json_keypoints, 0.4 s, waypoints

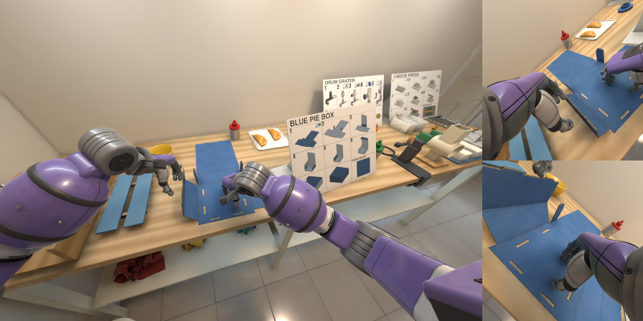R 498 -69 18, 0 0 -100, 97 26 0, 45, tips 16 19 124, 21 78 125, 4 79 125, -13 78 122. L 514 103 127, -8 -6 -100, -96 28 6, 47, tips 15 -16 124, 21 -77 125, 4 -78 125, -10 -37 59. Base. Camera 149 -19 507, 73 -18 -66, -24 -97 0
{"right": {"points": [498.0, -69.5, 137.6, 466.3, -77.4, 17.7, 528.9, -60.5, 17.5], "thumb": [16.1, 18.5, 124.2], "index": [21.0, 78.0, 125.4], "middle": [3.8, 78.7, 125.3], "ring": [-12.5, 78.1, 121.8]}, "left": {"points": [523.4, 110.4, 246.1, 482.3, 112.5, 128.5, 546.1, 93.8, 124.7], "thumb": [15.0, -15.9, 124.3], "index": [21.2, -77.4, 125.3], "middle": [4.0, -77.7, 125.2], "ring": [-9.9, -37.5, 58.8]}, "base": [0.0, 0.0, 0.000]}

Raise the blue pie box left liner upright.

{"right": {"points": [492.1, -101.3, 157.9, 461.4, -104.1, 37.0, 528.6, -91.5, 39.0], "thumb": [15.2, 15.9, 124.2], "index": [21.1, 76.8, 125.4], "middle": [4.1, 79.0, 126.0], "ring": [-12.5, 78.3, 121.8]}, "left": {"points": [545.4, 32.8, 221.6, 509.1, 51.4, 103.9, 573.9, 35.4, 100.4], "thumb": [14.7, -15.5, 124.1], "index": [21.0, -77.0, 125.5], "middle": [4.1, -76.8, 125.2], "ring": [-9.8, -37.1, 59.4]}}
